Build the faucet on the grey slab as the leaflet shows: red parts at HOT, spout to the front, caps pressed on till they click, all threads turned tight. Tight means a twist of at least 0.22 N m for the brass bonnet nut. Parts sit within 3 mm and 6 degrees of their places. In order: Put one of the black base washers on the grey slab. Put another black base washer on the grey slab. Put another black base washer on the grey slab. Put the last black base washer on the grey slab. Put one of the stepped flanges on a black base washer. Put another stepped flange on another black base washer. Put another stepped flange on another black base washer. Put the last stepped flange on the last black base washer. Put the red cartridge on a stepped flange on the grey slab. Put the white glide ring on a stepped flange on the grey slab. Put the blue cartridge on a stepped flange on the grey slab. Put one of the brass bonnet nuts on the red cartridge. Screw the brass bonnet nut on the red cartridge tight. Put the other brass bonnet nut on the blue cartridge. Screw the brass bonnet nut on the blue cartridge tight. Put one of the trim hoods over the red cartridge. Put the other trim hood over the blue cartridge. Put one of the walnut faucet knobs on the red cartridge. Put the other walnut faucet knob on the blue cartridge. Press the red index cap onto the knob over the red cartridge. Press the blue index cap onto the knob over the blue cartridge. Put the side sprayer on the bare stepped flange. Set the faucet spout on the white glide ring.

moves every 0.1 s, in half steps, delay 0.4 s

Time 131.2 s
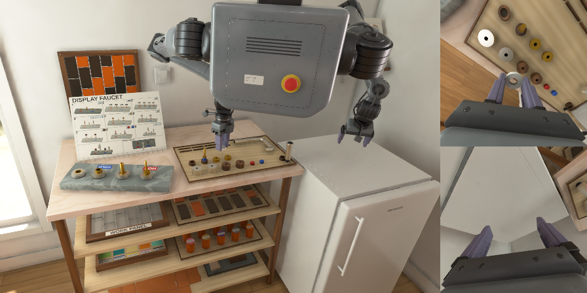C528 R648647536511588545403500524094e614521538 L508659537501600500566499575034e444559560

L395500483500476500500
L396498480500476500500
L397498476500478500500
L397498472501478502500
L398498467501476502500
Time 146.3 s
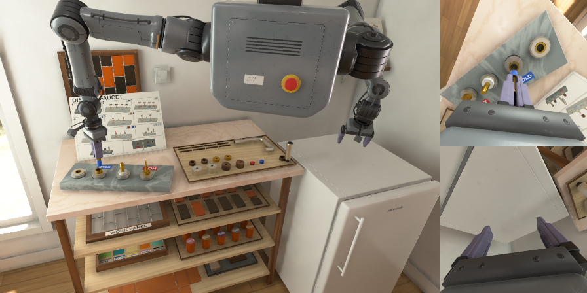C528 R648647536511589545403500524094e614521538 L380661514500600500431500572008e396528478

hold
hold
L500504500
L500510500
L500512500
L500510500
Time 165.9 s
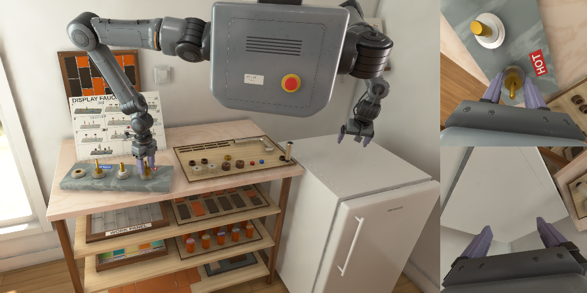C528 R648647536511588545403500524094e613521539 L429675514500600500550500587045e396538501

L500500500500392500500
L500500500500392500500
L500500500500392500500e497502492
L500500500500392500500
L502500499500392500500
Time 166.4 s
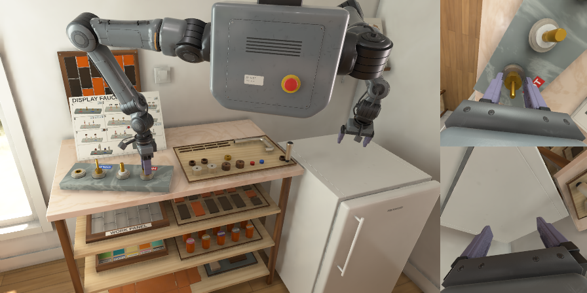C528 R648647536511588545403500524094e613521538 L429675514500600500450500587045e396538500

L502500499500392500500
L500500500500392500500
L500500500500392500500
L500500500500392500500
L500500500500400500500
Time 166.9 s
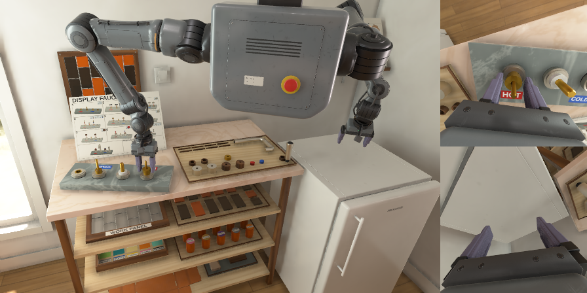C528 R648647536511589545403500524094e613522538 L429675513500600500400500500045e396538499

L500500500500438500500
hold
hold
L500500500500500500460
L500500500500500500460
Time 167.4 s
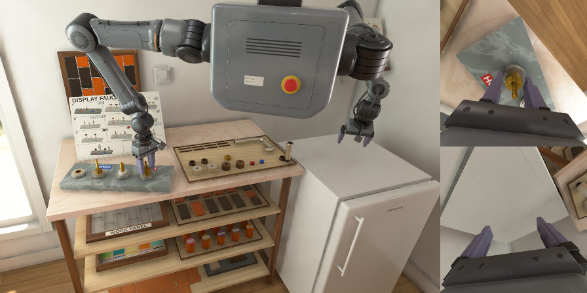C528 R648647536511588545403500524094e613522538 L429675513500600500443500418045e396538499

L500502500500500500460
hold
L500500500500500500460
L501500502
hold
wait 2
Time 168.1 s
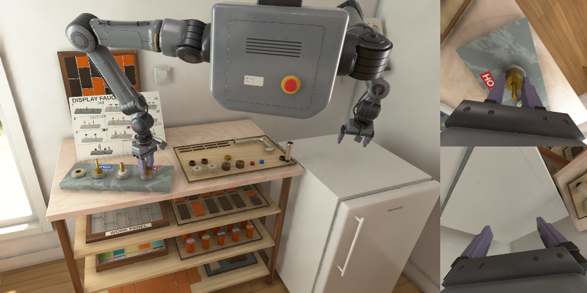C528 R648647536511589545403500524094e613522538 L429676513500600500446500416035e396538499

hold
L501500502500546500500
L501500502500592500500
L501500502500606500500
L501500502500608500500
L501500502500610500500
L501500502500610500500
L501500502500608500500
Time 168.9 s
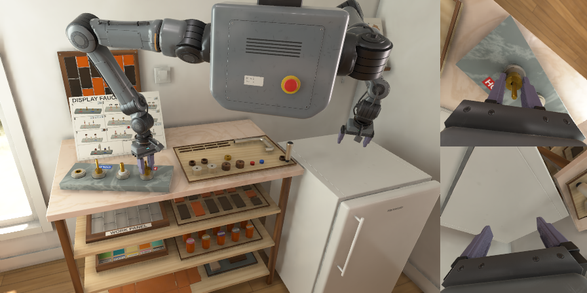C528 R648647535511589545403500524094e613522538 L429676513500600500421500439033e396538500

L501500502500608500500
Re501500502 L501500502500608500500e498500494
L501500502500608500500
L501500502500608500500
L501498502500608500500
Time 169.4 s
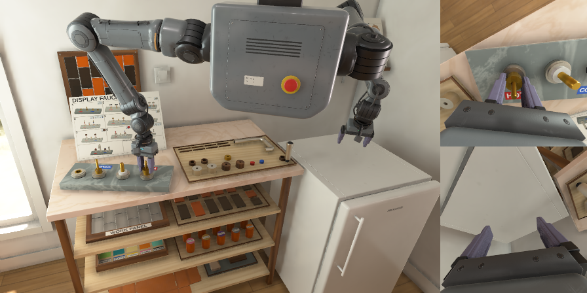C528 R648647535511589545403500524094e613522538 L429676513500600500407500538033e396538501

L501498502500608500500
L501498502500608500500
L501498502500608500500
L501498502500608500500
L501498502500608500500
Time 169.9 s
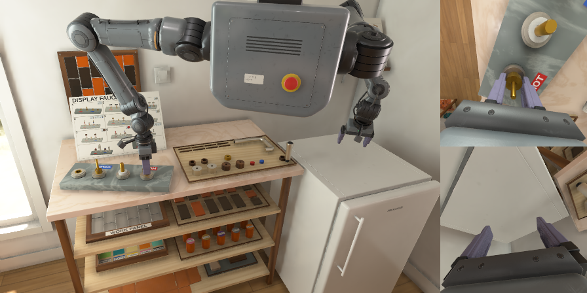C528 R648647535511589545403500524094e613522539 L429676513500600500486500599033e396538501

L501498502500608500500
L501498502500608500500
L501498502500608500500e499498498
L501498502500608500500
L501498502500608500500
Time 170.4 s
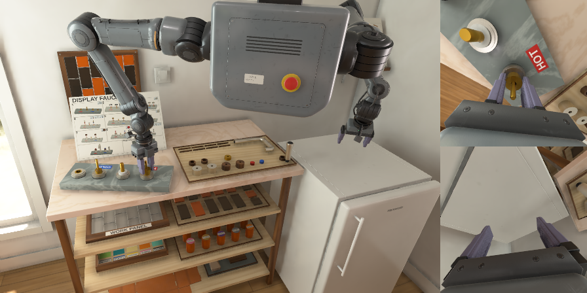C528 R648647535511589545403500524094e613522539 L429676513500600500571500570033e396538502

L501498502500610500500
L501498502500610500500
L501498502500608500500
L501498502500608500500e498500494
L501498502500608500500
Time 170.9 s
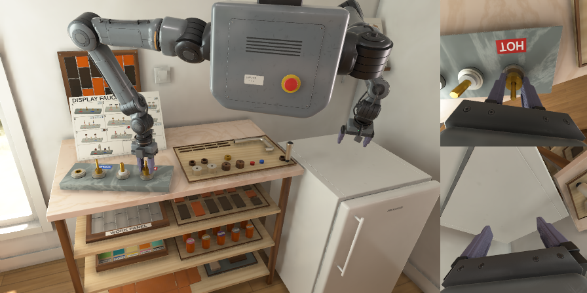C528 R648647535511589545403500524094e613522539 L429676513500600500597500474033e397538502

L501498502500600500511
L501498502500562500500
L501498502500522500500
hold
hold
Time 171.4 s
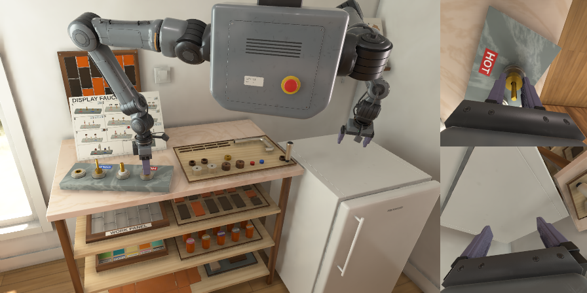C528 R648647535511589545403500524094e613522538 L429676513500600500526500404033e397538502

hold
L499500498500492500500
L499500498500454500500
L499500498500412500500
L500500500500394500500
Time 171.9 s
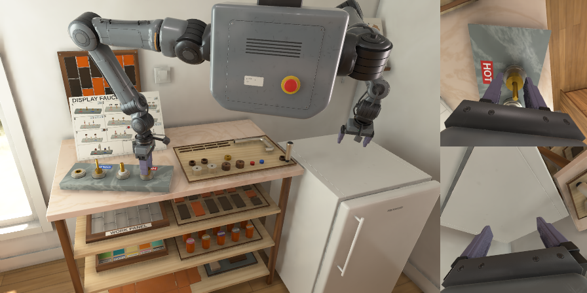C528 R648647536511588545403500524094e613522538 L429676514500600500488500401044e397538502

L500500500500392500500
L500500500500392500500
L500500500500392500500
L500500500500392500500
L500500500500392500500
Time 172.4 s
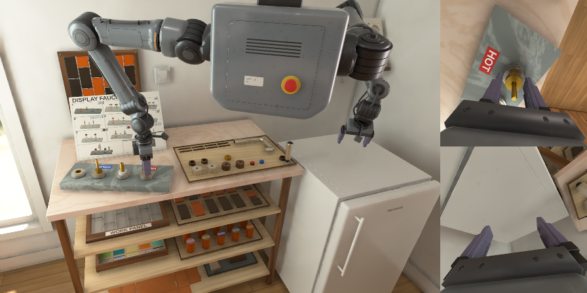C528 R648647536511589545403500524094e613522538 L429676513500600500543500410044e397538502

Re501500502 L500500500500392500500e499502492
L500500500500392500500
L501500502500392500500
L500500500500394500500
L500500500501394502500
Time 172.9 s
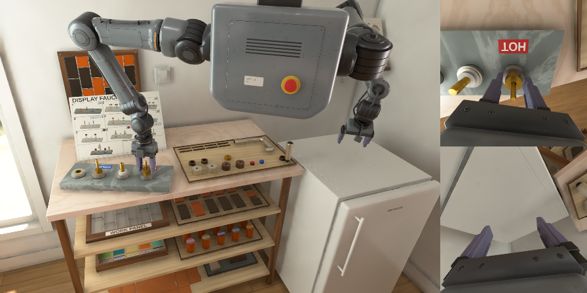C528 R648647536511589545403500524094e613522538 L429676513500600500598500481044e397538502

L500500500500392500500
L500500500500392500500
L498500501498392501500
L500500500500392500500e498502494
L500500500500392500500
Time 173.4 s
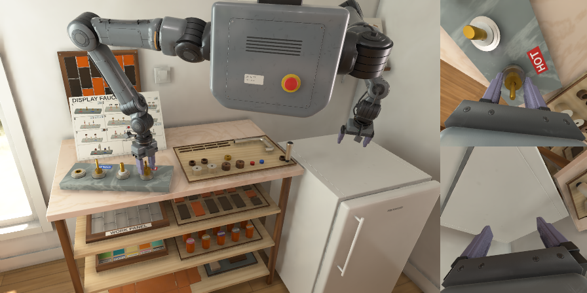C528 R648647536511588545403500524094e613522539 L429676513500600500558500581044e396538501

L500500500500392500500
L500500500500392500500
L502500499500392500500
L499500498500392500500
L500500500500392500500
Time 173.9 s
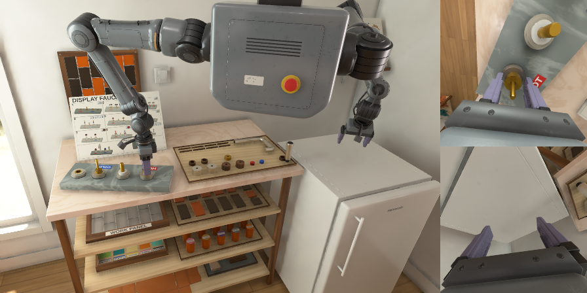C528 R648647535511589545403500524094e613522539 L429676513500600500459500591044e396538501

Re498500501 L500500500500392500500e499502492
Re508498499 L500500500500392500500
L500500500500392500500
L500500500500392500500
L500500500500400500500e497500491
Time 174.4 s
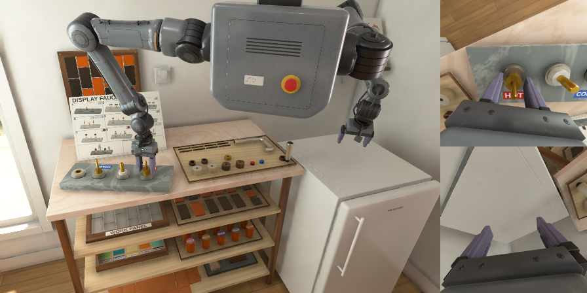C528 R648647536511588545403500524094e613522539 L429676513500600500401500511044e396538501

L500500500500438500500
hold
hold
L500500500500500500460
L500500500500500500460
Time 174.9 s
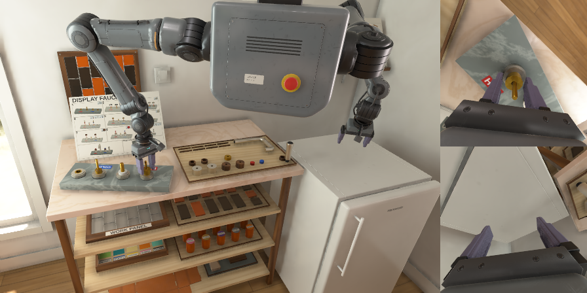C528 R648647536511588545403500524094e614521538 L429676513500600500438500421044e396539500

L500502500500500500460
hold
L501500502502500499465
hold
hold
